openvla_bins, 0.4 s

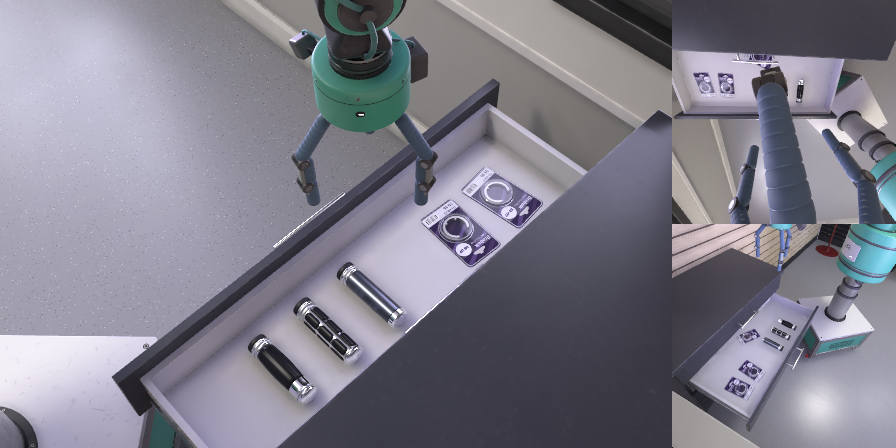R 38 -56 1026, 7 56 82, -5 83 -56, 128. Camera 1307, -7 -56 -82

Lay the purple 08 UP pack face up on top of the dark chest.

145 125 167 128 129 131 224
